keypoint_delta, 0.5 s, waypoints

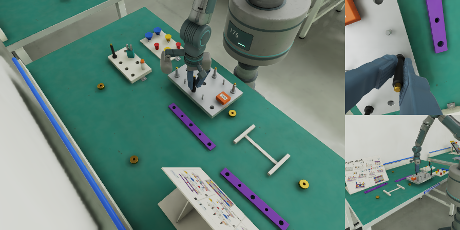R 53 745 624, 0 100 0, -100 0 -7, 10. Base. Camera 1652, -3 84 54, 100 3 0

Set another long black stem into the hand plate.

R500512501490500498510500499 B500500500
